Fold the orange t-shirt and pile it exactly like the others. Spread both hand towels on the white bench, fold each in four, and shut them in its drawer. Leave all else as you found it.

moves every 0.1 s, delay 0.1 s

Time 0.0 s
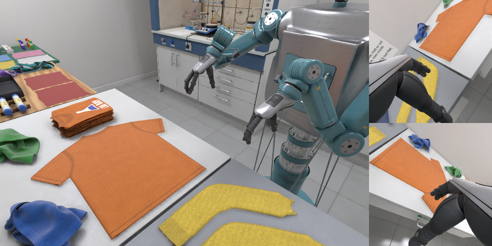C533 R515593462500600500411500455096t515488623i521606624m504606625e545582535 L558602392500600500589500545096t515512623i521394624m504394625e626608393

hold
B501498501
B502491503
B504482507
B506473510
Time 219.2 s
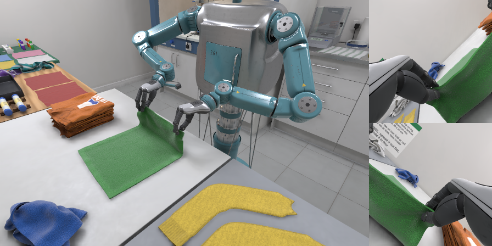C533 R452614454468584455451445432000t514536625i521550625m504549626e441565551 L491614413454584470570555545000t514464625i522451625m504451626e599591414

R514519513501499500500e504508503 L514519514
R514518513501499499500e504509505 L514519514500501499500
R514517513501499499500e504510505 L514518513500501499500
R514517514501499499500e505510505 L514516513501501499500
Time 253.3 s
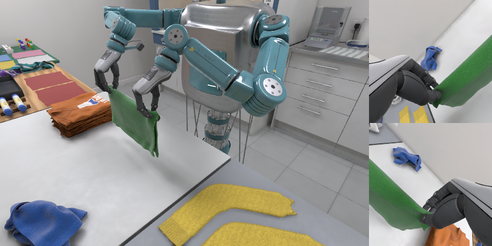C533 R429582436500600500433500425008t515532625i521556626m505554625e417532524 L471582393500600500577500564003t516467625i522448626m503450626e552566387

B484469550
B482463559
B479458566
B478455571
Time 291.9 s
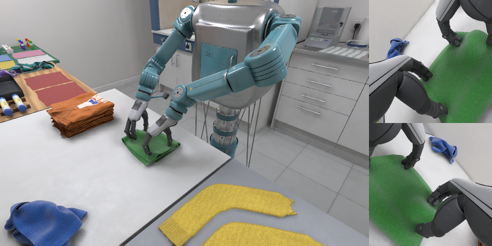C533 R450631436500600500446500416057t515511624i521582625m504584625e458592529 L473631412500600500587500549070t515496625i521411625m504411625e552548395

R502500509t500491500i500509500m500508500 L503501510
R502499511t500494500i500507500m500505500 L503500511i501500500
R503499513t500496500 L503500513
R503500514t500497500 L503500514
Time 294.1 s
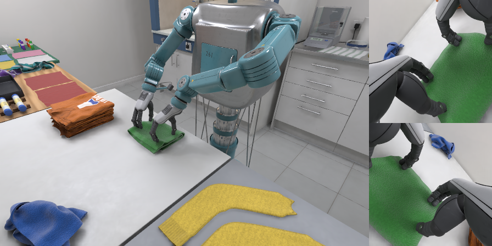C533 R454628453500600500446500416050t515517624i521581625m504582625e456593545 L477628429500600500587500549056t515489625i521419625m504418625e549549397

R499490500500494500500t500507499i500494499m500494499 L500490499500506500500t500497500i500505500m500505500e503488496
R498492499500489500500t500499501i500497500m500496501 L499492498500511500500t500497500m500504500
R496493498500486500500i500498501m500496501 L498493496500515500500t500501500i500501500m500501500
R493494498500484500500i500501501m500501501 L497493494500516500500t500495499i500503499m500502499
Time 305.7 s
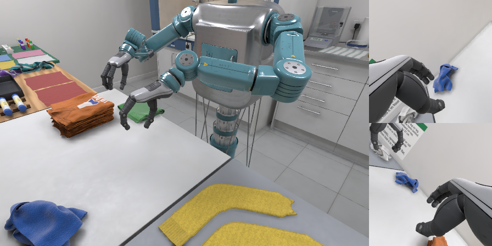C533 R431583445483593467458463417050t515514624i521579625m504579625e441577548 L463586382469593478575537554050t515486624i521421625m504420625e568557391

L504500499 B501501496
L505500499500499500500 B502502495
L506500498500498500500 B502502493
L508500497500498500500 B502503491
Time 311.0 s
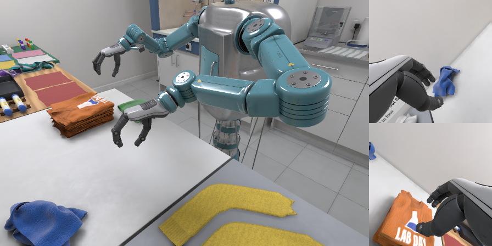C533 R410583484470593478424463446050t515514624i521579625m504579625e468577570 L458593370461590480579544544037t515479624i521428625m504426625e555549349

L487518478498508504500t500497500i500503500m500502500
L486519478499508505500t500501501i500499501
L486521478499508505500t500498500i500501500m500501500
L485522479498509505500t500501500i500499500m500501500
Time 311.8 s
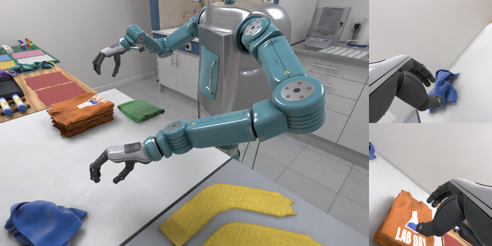C533 R410583484470593478424463447050t515514624i521579625m504579625e468576570 L445610352446583486580556522033t515477624i521429625m504429625e556554350

L484521486498508505500
L485520489499508504500e491530511
L488515494499506503500
L492509497499504503500
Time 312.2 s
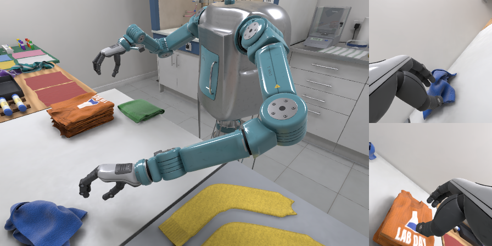C533 R410583484470593478424463446050t515514624i521579625m504579625e468577570 L439618347440579491578561512034t515477624i521429625m504429625e552565353

L491505500499503502500e498530516
L486501503499503502500e495541526
L490504499e495551538
L500514490500501501500e493549542
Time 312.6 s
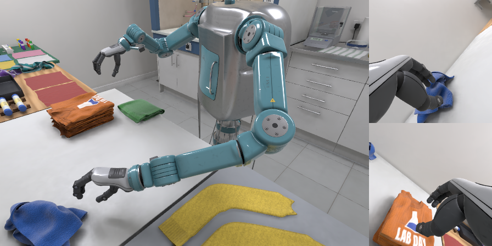C533 R410583484470593478424463447050t515514624i521579625m504579625e468576570 L433621348437577494577563507034t515477624i521429625m504429625e551579361

L499518488500502502500e483535537
L491516492500504504500
L486515496499505504500
L489511498499504503500
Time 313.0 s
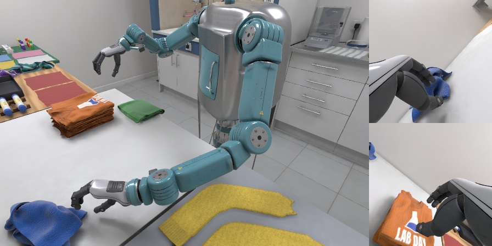C533 R410583484470593478424463447050t515514624i521579625m504579625e468576570 L431628344434575498575566504034t515477624i521429625m504429625e544594376

L494505499
hold
hold
hold
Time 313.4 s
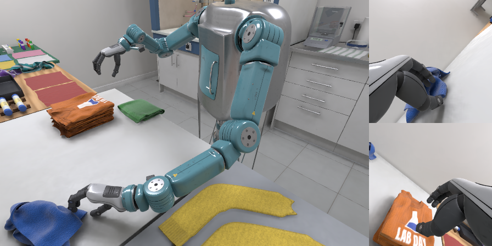C533 R410583484470593478424463446050t515514624i521579625m504579625e468576570 L429630344433574499574567502034t515477624i521429625m504429625e537595380

hold
L498494503500499500500
L494488506500498500500
L491484509500497500500
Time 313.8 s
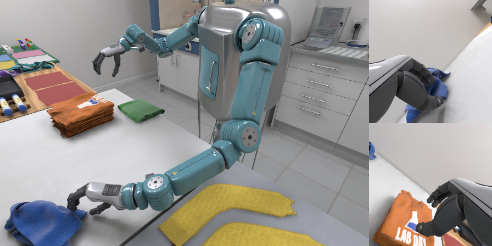C533 R410583484470593478424463446050t515514624i521579625m504579625e468576570 L428629345433574498574567502034t515477624i521429625m504429625e538595379

L488483512500496499500
L485486514500495499500
L482489515500494500500e496492492
L479493514500494501500e487500503
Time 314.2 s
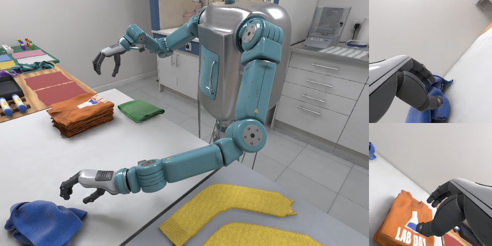C533 R410583484470593478424463446050t515514624i521579625m504579625e468576570 L423623350434575493575566507034t515477624i521429625m504429625e540592375

L477495511500495501500e480507516
L479497507500496500500e478509521
L483499505500496500500e481506519
L491501502e489503511
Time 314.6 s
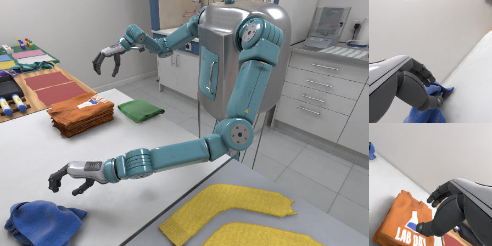C533 R410583484470593478424463447050t515514624i521579625m504579625e468576570 L414621354434574489573567512034t515477624i521429625m504429625e533593380

L497500500e496501504
Le499501501
hold
hold
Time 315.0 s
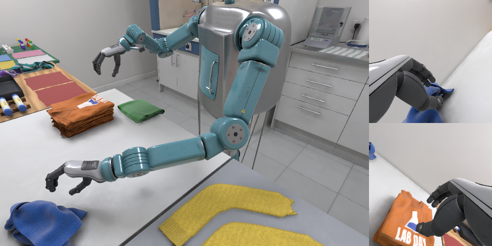C533 R410583484470593478424463446050t515514624i521579625m504579625e468576570 L413621354434574488573567513034t515477624i521429625m504429625e530594383

L501500499
L502500497500499500500 B500500498
L504500496 B500500496
L506500495500499500500 B500500494
L508500492500498500500 B500500493
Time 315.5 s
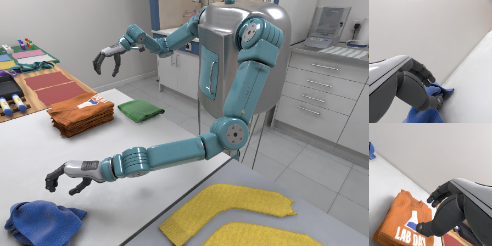C533 R410583485470593478424463447050t515514624i521579625m504579625e468576571 L413621354434574488573567513034t515477624i521429625m504429625e530595383

L509501490 B500500491
L511501489500498500500 B500500489
L513500487500497500500 B500500487
L515500485500497500500 B500500485
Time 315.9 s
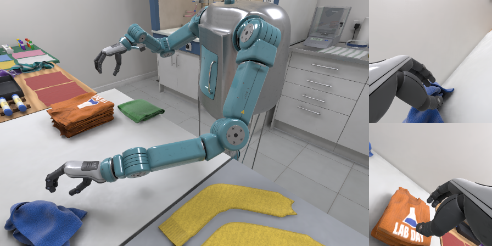C533 R410583489469593479422463449050t515514624i521579625m504579625e471576573 L413621354434574488573567513034t515477624i521429625m504429625e530595383

L516500484500497500500e513501495 B500499484
L518500482500496500500e514502495 B500499483
L519500481500495500500e515503496 B500500481
L520500480500495500500e515503497 B500500480
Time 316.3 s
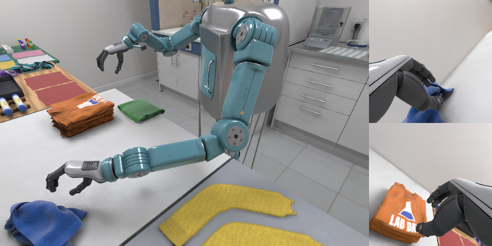C533 R410583496468593481420463453050t515514624i521579625m504579625e475576577 L413621354434574488573567513034t515477624i521429625m504429625e531596383

L521500478500496500500e516502496 B501500479
L522500478500496500500e517501496 B501500478
L522500477500495500500e517502496 B500500478
L523500477500495500500e518501496 B500500477
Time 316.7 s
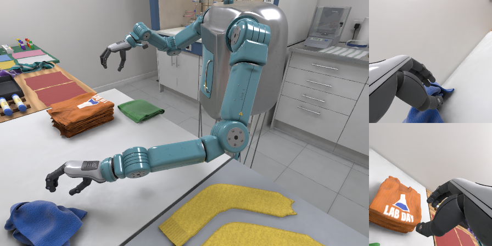C533 R411583505467593483417463458050t515514624i521579625m504579625e481576582 L413621354434574488573567513034t515477624i521429625m504429625e530597382

L524500476500495500500e518501496 B500500477
L524500476500495500500e519500496 B500499476
L524501476500495500500e519500496 B500499476
L524500476500495500500e518500495 B500500476
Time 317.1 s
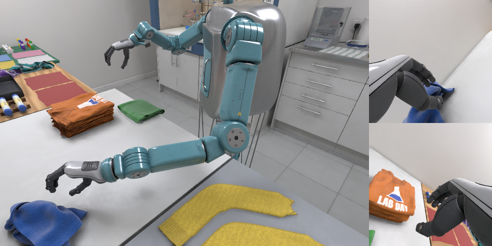C533 R413583516466593485414463464050t515514624i521579625m504579625e488576587 L413621354434574488573567513034t515477624i521429625m504429625e531598382

L523500476500495500500e518500495 B500500477
L523500476500495500500e518499496 B500500478
L522500478500495500500e518498496 B500500478
L522500479500495500500e517498496 B501500478
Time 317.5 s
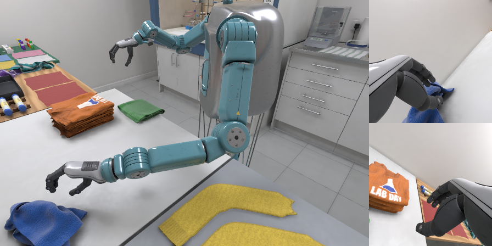C533 R415583526465593488412463471050t515514624i521579625m504579625e495577592 L413621353434574488573567514034t515477624i521429625m504429625e531597381

L521501479500495500500e517498496 B501499479
L519500480500496500500 B500499481
L519500481499496500500 B500500482
L518500482500496500500 B500500483
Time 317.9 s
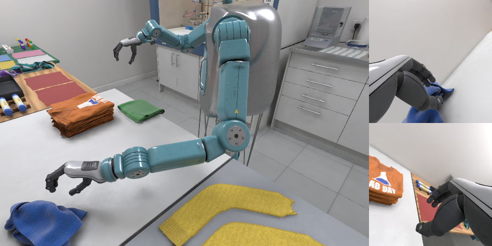C533 R418583535464593490410463476050t515514624i521579625m504579625e502577596 L413621354434574488573567514034t515477624i521429625m504429625e531596381

L516501484500496500500 B500500484
L514500486500497500500 B500500485
L513501488500497499500 B500500487
L510500488 B500500489
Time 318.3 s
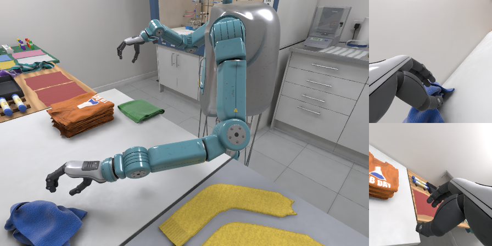C533 R421583542464593492409463481050t515514624i521579625m504579625e508577598 L413621354434574488573567514034t515477624i521429625m504429625e531595381

L509501491500498500500 B500500491
L507499492 B500500493
L506501495500499500500 B500500495
L503500496 B500500497
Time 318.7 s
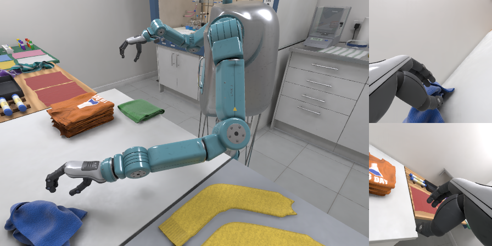C533 R422583546463593493409463484050t515514624i521579625m504579625e511577599 L413621353434574488573567514034t515477624i521429625m504429625e531595381

L501500498500499500500e501499499
Le501499499
hold
hold
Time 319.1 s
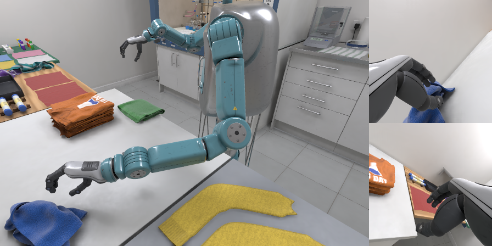C533 R423583546463593493409463484050t515514624i521579625m504579625e512577600 L413621353434574487573567514034t515477624i521429625m504429625e531594380

hold
hold
Le499504505
Le498507508
L497501499
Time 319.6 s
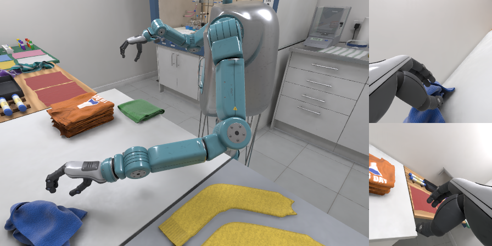C533 R423583546463593493409463484050t515514624i521579625m504579625e512577600 L413621353434574487573567514034t515477624i521429625m504429625e531594381

L493501499e491503504
L489502499e488502503
L487503499e486500501
L485504497e484498498
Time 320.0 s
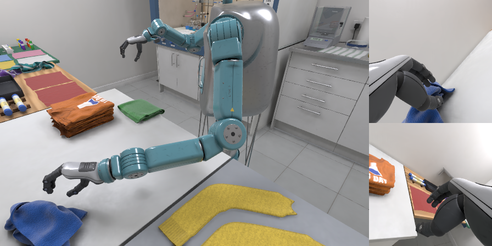C533 R423583546463593493409463484050t515514624i521579625m504579625e512576600 L411621353434574487573567514034t515477624i521429625m504429625e528596383

L484505496e482497498
L483507495500501500500e480496498
L483508494
L484509493
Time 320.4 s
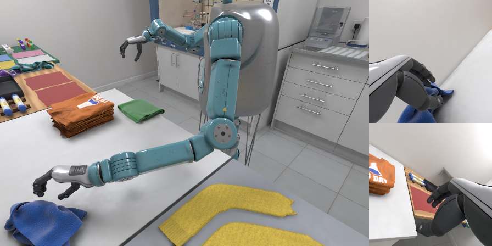C533 R423583546463593493409463484050t515514624i521579625m504579625e512576599 L404624351434574488573567514034t515477624i521429625m504429625e520595382

L486509492
L488509493
L490509494
L493509495
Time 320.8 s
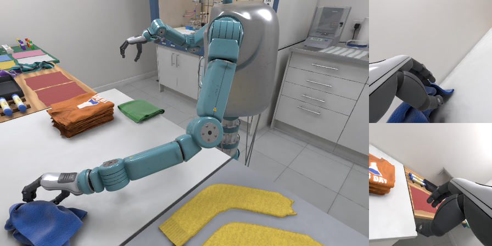C533 R423583546463593493409463484050t515514624i521579625m504579625e512577599 L398627348434574488573567513034t515477624i521429625m504429625e511595386

L494507496
L497504497
L499502499
hold
